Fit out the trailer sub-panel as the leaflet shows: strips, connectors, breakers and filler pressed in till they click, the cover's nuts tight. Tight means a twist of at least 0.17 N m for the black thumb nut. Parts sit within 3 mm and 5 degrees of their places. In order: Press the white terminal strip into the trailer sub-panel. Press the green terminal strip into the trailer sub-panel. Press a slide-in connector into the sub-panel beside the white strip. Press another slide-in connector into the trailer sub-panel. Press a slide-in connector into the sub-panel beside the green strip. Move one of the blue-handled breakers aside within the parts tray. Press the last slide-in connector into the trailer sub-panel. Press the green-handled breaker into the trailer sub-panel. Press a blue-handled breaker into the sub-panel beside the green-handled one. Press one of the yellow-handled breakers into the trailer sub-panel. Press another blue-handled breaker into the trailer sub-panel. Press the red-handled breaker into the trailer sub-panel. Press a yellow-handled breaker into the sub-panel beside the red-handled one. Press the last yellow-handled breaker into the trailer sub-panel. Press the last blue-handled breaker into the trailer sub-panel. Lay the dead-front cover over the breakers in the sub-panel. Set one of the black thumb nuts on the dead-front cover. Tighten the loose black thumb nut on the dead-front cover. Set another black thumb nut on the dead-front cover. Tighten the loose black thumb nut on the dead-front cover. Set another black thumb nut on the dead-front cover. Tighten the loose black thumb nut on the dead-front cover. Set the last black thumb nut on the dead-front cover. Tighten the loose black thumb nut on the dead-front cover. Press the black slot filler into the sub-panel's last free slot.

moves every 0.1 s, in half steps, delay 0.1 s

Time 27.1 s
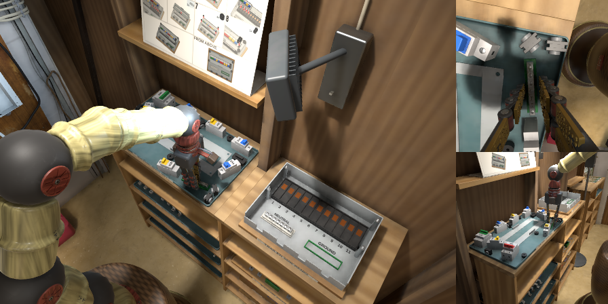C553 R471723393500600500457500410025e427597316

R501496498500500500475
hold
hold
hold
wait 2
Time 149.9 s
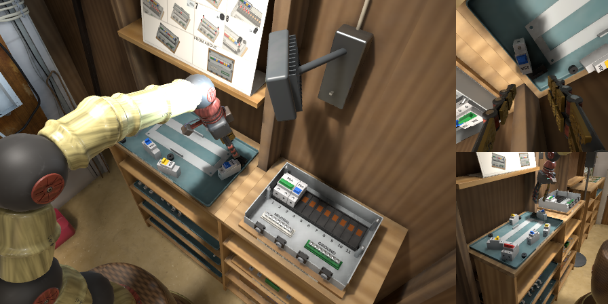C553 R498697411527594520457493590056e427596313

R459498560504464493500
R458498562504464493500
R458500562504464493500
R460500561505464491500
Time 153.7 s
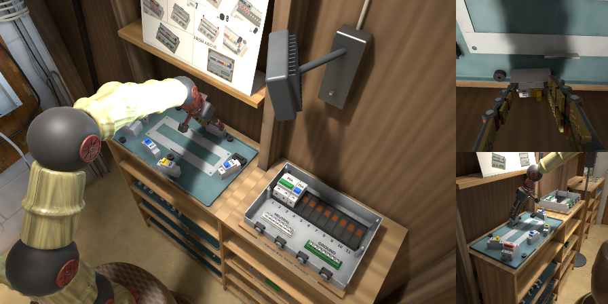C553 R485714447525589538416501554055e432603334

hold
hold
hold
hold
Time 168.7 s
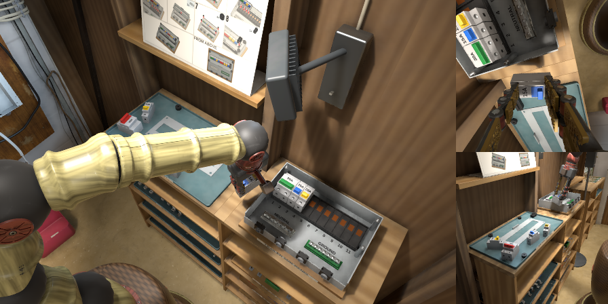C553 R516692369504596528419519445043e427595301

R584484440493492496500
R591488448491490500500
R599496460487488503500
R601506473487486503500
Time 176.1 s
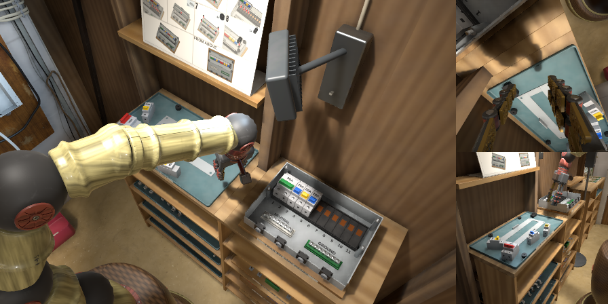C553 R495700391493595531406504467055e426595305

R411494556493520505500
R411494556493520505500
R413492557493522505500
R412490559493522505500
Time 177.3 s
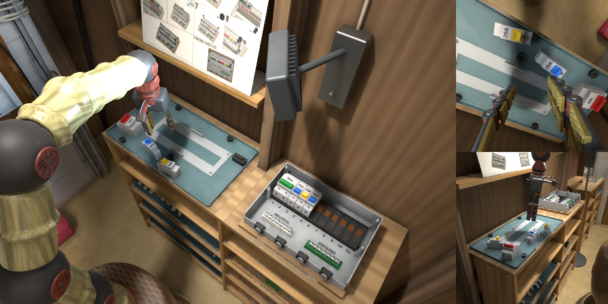C553 R438698430499599513402496517055e420597325

R417492559492522503500
R417492557492520503500
R421494554492520503500
R431498548493518501500
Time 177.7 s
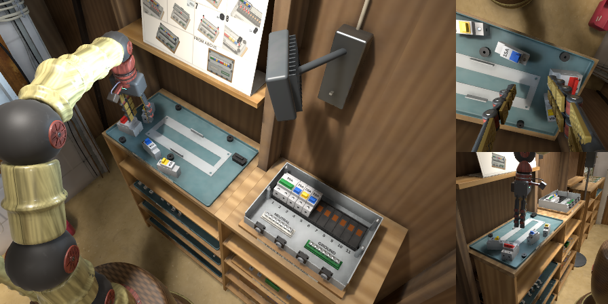C553 R422697442500600506405498531055e417600336

R442500540496514500500
R452502532497512501500
R466506523497510501500
R479510514
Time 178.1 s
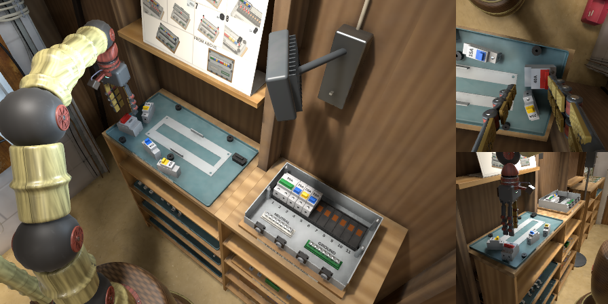C553 R409697452501600501409500542055e413605348

R490510506499502502500
R496502500
hold
hold
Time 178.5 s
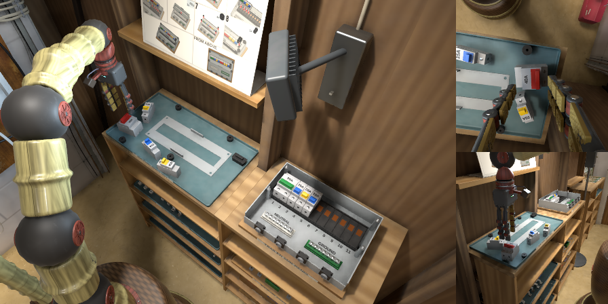C553 R406700455500600500411500545055e412607352

hold
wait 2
R504496496
hold
hold
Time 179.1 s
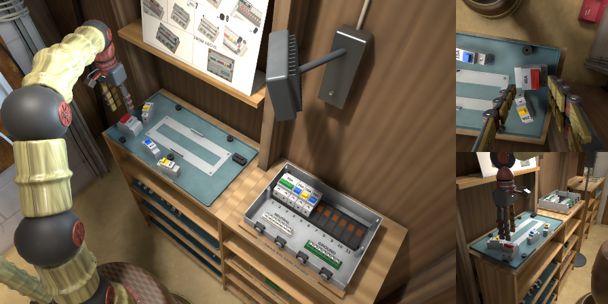C553 R406700454500600500411500545055e412607351

hold
R501510498
R501526498
R499540497
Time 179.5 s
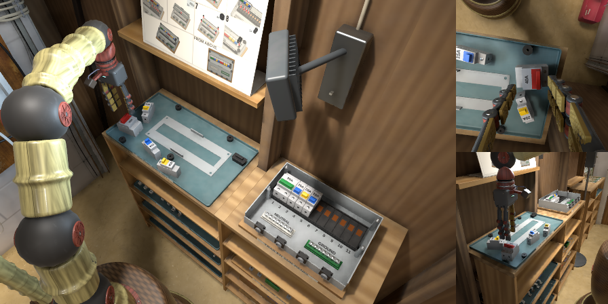C553 R406702454500600500411500545055e412608352

R499542497
R500542496
R500538496
R501528498
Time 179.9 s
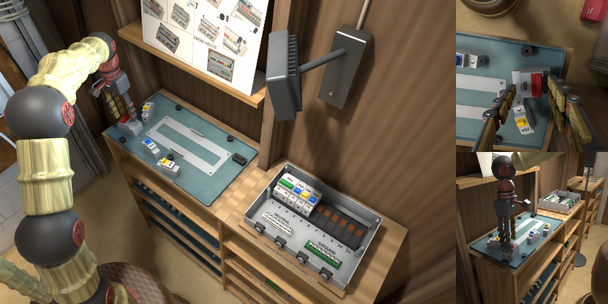C553 R406711454500600500411500545055e412610354

R501516498
R501506498
R500500496
hold
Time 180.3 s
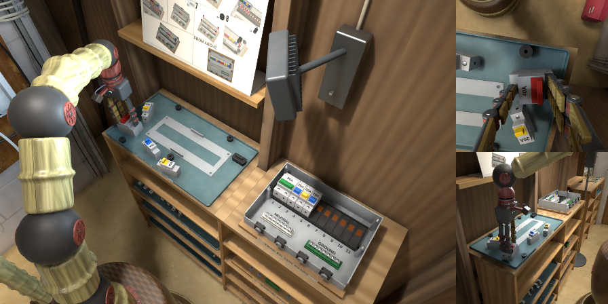C553 R406715455500600500411500545056e412610355

hold
R501496498500500500478
hold
hold
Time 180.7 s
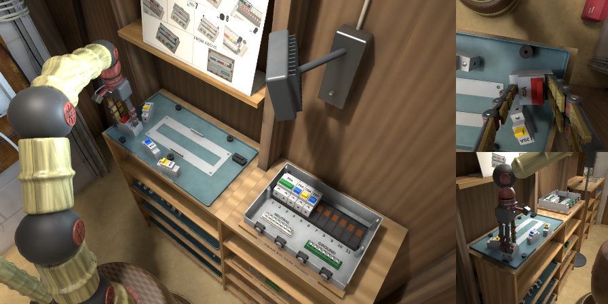C553 R406715454500600500411500545055e412610355

hold
hold
hold
hold
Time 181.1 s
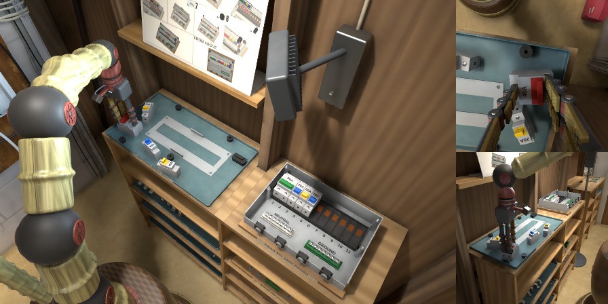C553 R406715454500600500411500545044e412610355

hold
hold
hold
R502494496
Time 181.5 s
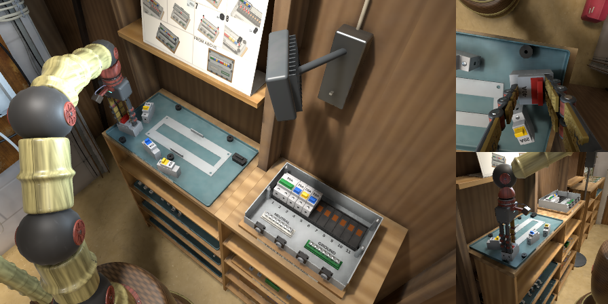C553 R406715454500600500411500545044e412610355

R504482496
R511466492502498501500
R527452482503496499500
R546448472504494497500
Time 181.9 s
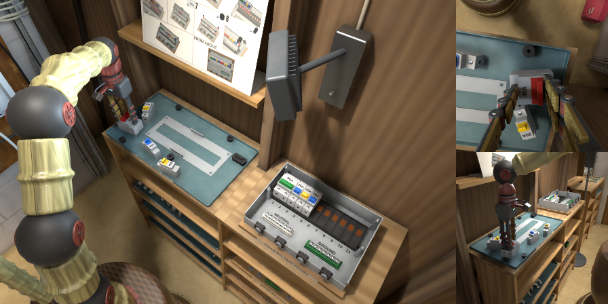C553 R409710453500600500410500543043e413608351

R565448461504494496500
R578450452503492495500
R585454447503490495500
R586458445503490495500
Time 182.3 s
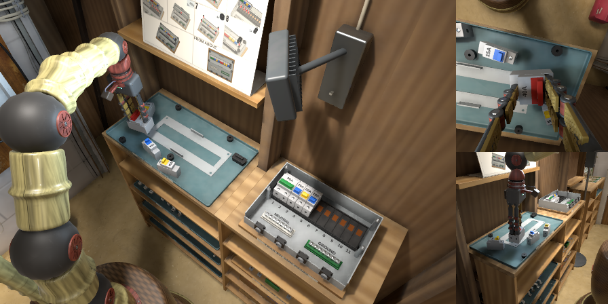C553 R422701445502600503408501539043e416603342

R586464440504488493500
R584468435502488492500
R583472432502488492500
R584476431501486494500
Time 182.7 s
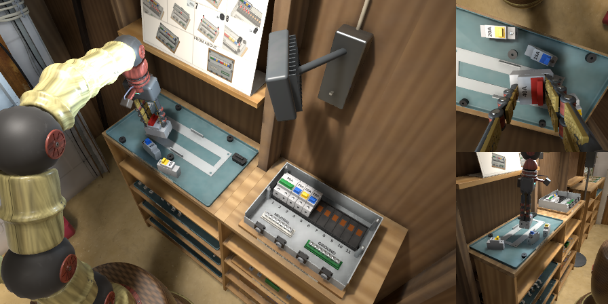C553 R443694430506600507405504530043e421596325

R584480428499486493500
R582482427500486491500
R580486426500486491500
R581488424499486493500
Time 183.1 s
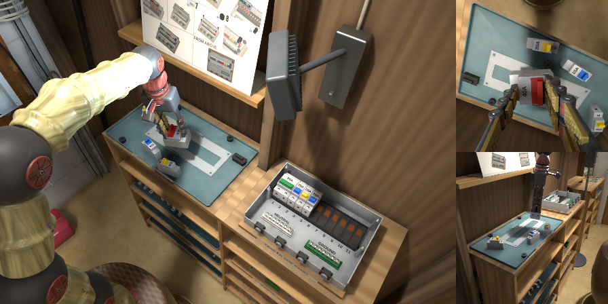C553 R460691415510599509402508519043e421594312

R581490424499484493500
R581492424500484491500
R580494422500484491500
R580496422497484492500
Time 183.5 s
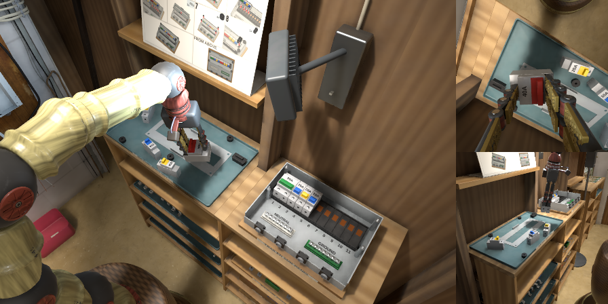C553 R475690401513598511401512509043e420593304

R581496424497482492500
R581498424497482492500
R581498424497482492500
R581500424496482491500
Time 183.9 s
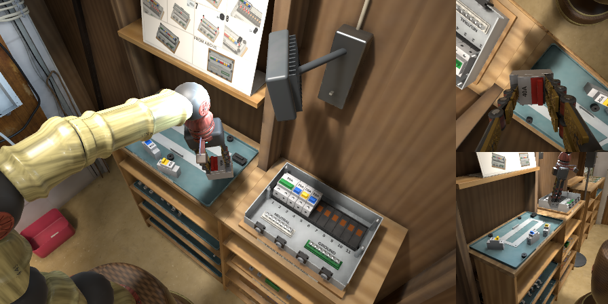C553 R493690384516598513402517495043e418593298

R583500425496480491500
R584502426495480493500
R585502429495480493500
R586502432493480492500
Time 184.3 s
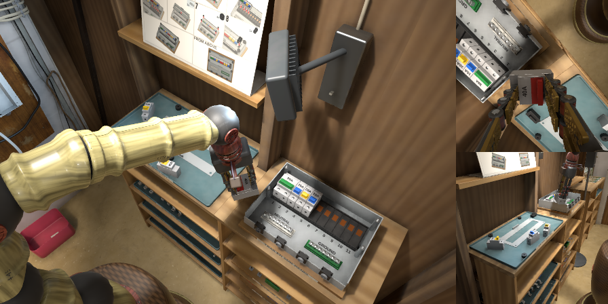C553 R513691367519597513405521478043e419593298

R589502435492478494500
R590504438491478495500
R594506442490476497500
R597506450488474496500
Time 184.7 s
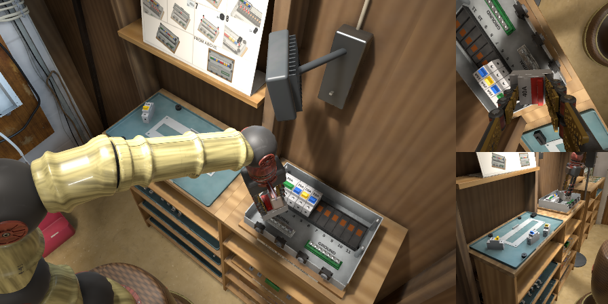C553 R529693355519598511409522464043e426593300

R601508459487472498500
R602512471486470502500
R597518491486470506500
R589520509487470509500
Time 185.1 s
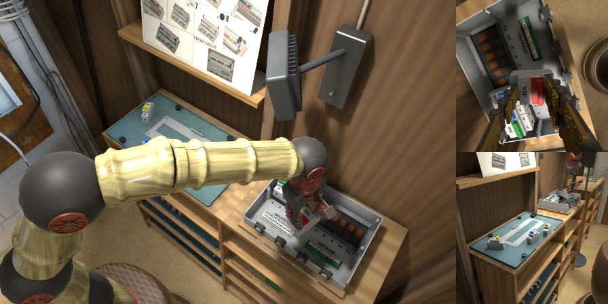C553 R551696347515599506419516443043e443596306

R571520529490472511500
R552518540493474510500
R536514545495478509500
R524512541498484508500
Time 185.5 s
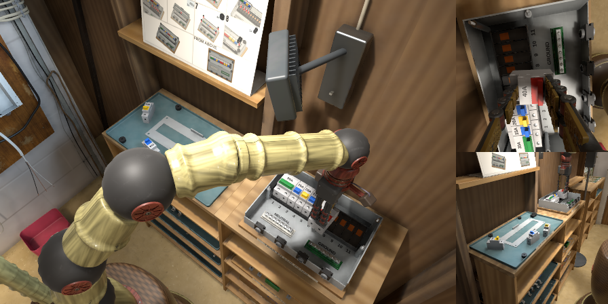C553 R566701353505600501432504427043e465605314

R517510533499488506500
R511506523499490506500
R504500513
hold
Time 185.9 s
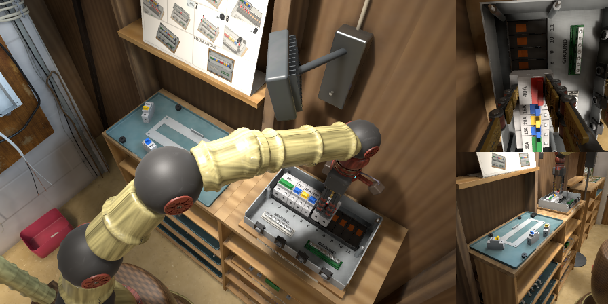C553 R570703360499600500439499421043e474611320

hold
hold
hold
hold
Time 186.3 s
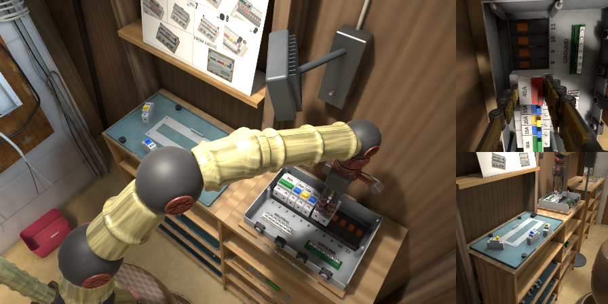C553 R570703360499600500438500421043e475612320

R496494500
R495494502
hold
hold
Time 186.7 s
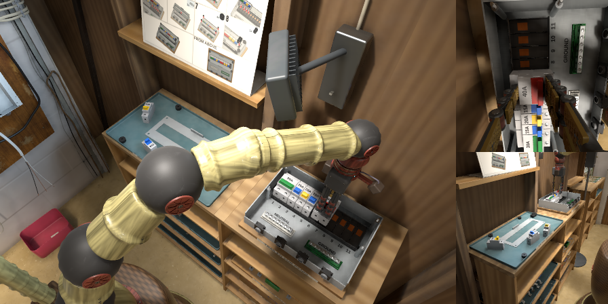C553 R569703361499600500438500421043e475612320

hold
R496496498504500497500
R494498499504500496500
R491498500507500495500
R490500502508500493500
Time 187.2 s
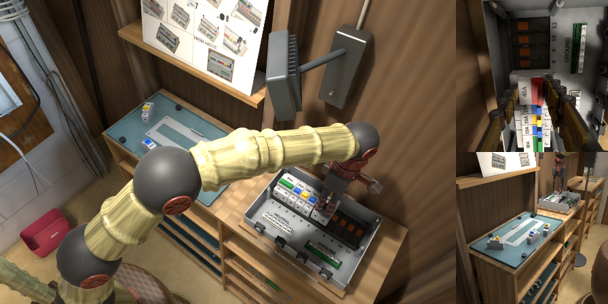C553 R569704360501600502438502421043e473611319

R491500500507500495500
R493500501504500496500
R497502501504500497500
R497504501
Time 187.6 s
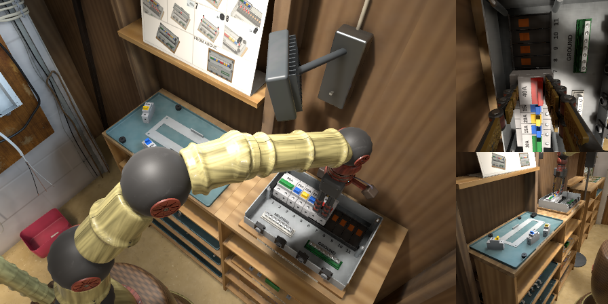C553 R568705361505600507439509422043e470609317

R496504498499500502500
R495502497496500503500
R497500501492500507500
R499502502488500510500
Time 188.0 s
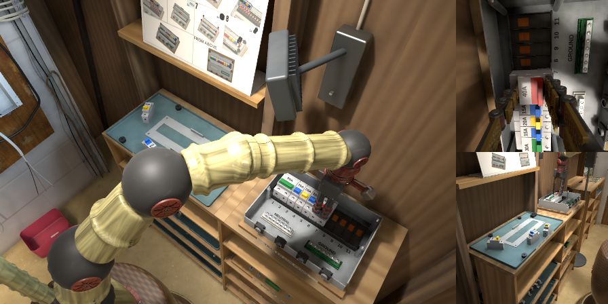C553 R568707361505600507439508422043e471609318

R499506502489500508500
R498510499494500504500
R498512499499500502500
R498518499502500501500
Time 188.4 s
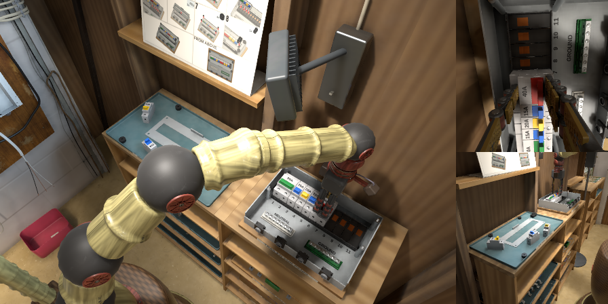C553 R569708362500600500438500421043e475612321

R498526499500500500500
R498532499
R498532499
R498530499
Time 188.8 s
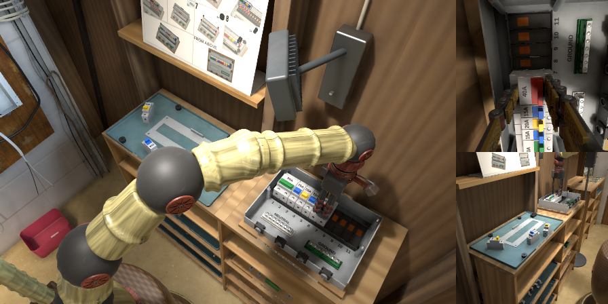C553 R569708362500600501438501421043e476613321

R498520499
R496508498
R496498498
R496488498
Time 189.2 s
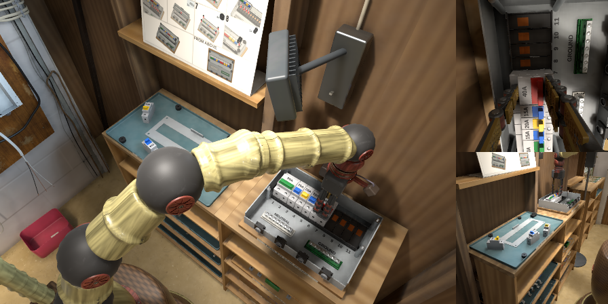C553 R569708362500600501438501421043e475612321

R496486498
hold
hold
R498488499500500500512
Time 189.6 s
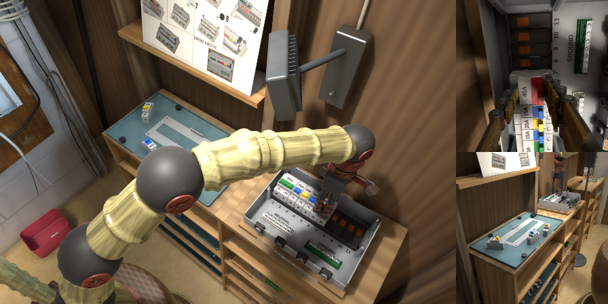C553 R569708362500600501438501421043e474612320

hold
hold
hold
hold
R496492498
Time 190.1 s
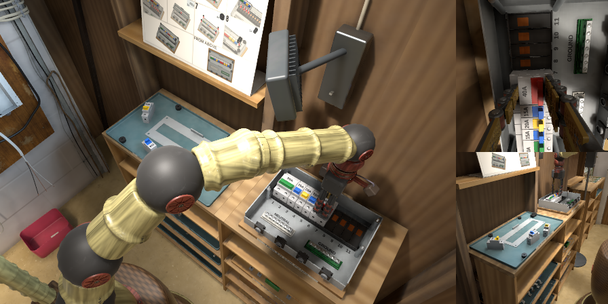C553 R569707362500600501438501421048e474612320

hold
hold
R502492496
R510480489
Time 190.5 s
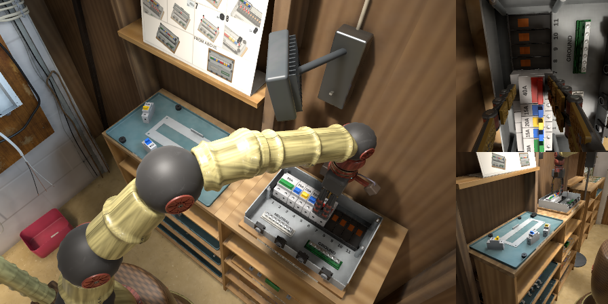C553 R569707362500600501438501421056e475612320

R501470485502504501500
R479466485507512499500
R448466492510520498500
R420472500512526499500
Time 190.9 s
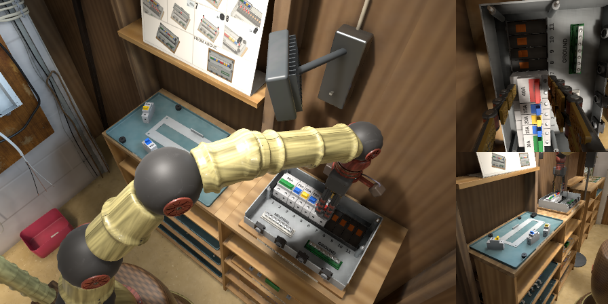C553 R569702359500600503435502424056e473610318

R403486509513530500500
R396498515514532503500
R395504517513532505500
R396508519511532505500
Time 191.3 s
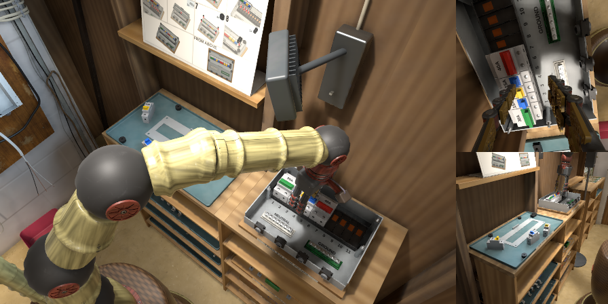C553 R549699361502599513420509440056e455601312

R396510524508530506500
R398510529506530505500
R399508532504530506500
R400504534503528508500
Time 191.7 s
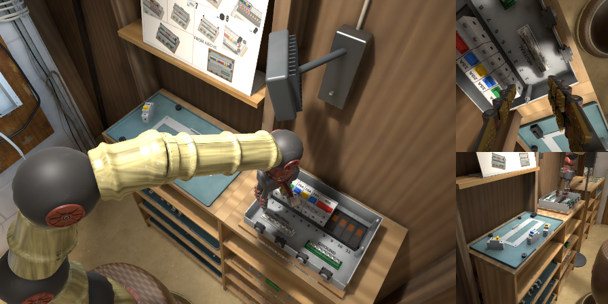C553 R525702367503598519407510464056e435595306

R401500537500528509500
R401496540498528508500
R402492542496528507500
R403488545496528507500
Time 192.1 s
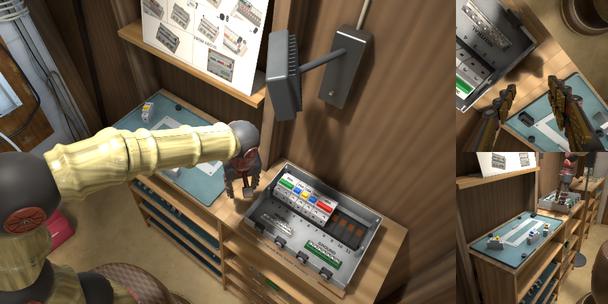C553 R503702376503598517401506485056e425594303

R405486546495526506500
R408486545494526508500
R409484548494528508500
R409484548494526508500
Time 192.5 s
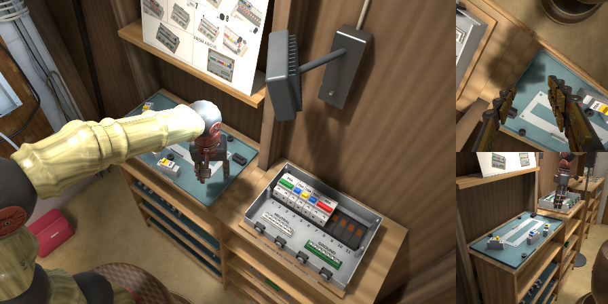C553 R483700386502599512400502506056e420593301

R409484548493526505500
R410484549493526505500
R416484547493524505500
R426488541493522505500
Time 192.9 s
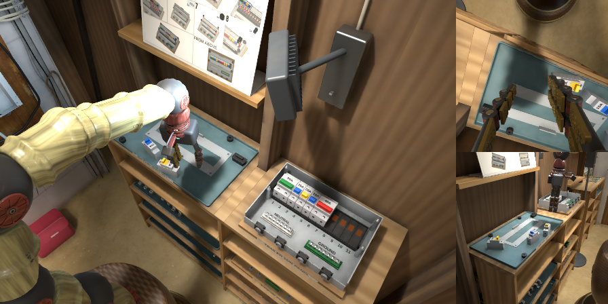C553 R465698395502600507403500524056e420593303

R436492533494518504500
R448496527496516503500
R462502521498512504500
R478510513498506504500
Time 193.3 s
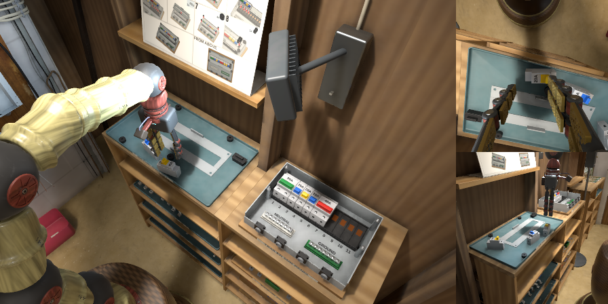C553 R450697404501600501408501539056e420593309

R488510505499502502500
hold
hold
hold
